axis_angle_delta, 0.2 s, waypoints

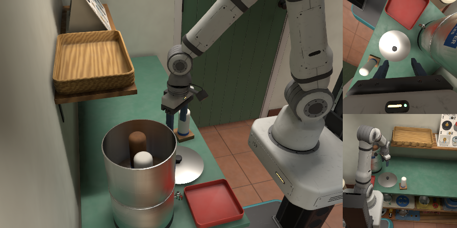R 440 -111 230, 1 0 -100, 78 62 1, 63. Camera 664 576 797, -23 -77 -59, -96 27 2

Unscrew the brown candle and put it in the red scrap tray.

position: 0.7 0.8 3.3; rotation: -0.01 0.00 -1.00 10.0
